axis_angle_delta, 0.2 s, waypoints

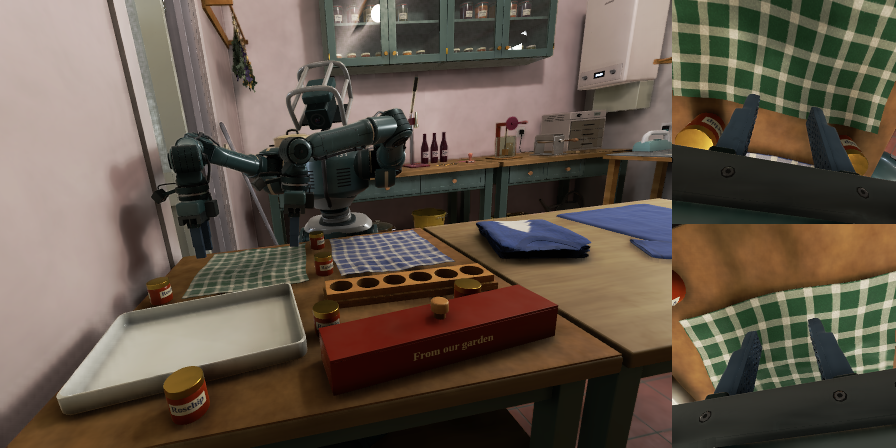R 580 -240 884, 1 0 -100, -97 -23 0, 46. L 529 -32 885, 3 -12 -99, -98 -22 0, 46. Base. Camera 1230 161 1105, -96 -12 -26, -10 99 -8

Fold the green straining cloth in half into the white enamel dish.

right position: -0.3 -0.3 -2.4; rotation: 0.01 0.00 -1.00 0.3
left position: -0.1 0.1 -2.5
base: 0.0 0.0 0.0
